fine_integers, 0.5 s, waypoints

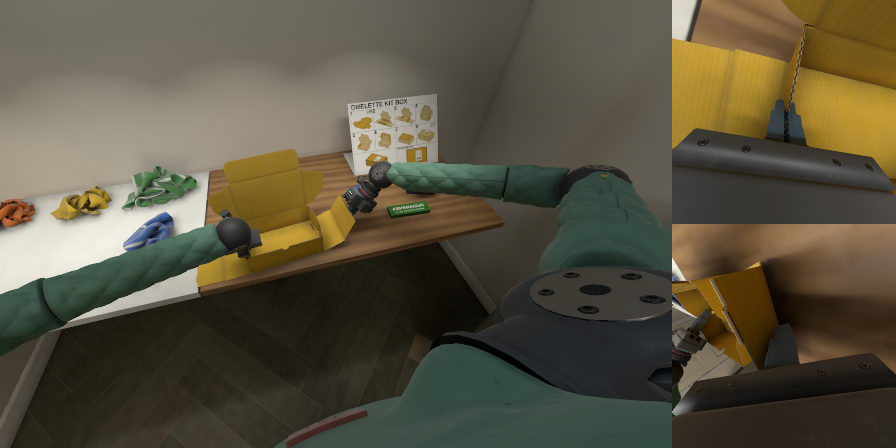R 690 -375 49, 9 62 -78, -12 -77 -63, 0. L 744 -37 35, 49 -8 -87, -14 -99 1, 3. Camera 134 -43 717, 60 -33 -73, -48 -88 0
68958,-37490,4853,-24574,1812,-575,0,74354,-3674,3453,29808,-2115,8000,300

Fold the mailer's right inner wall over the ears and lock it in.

69384,-34494,6735,-22347,1646,-743,4460,74363,-3715,3207,29952,-2098,7980,37
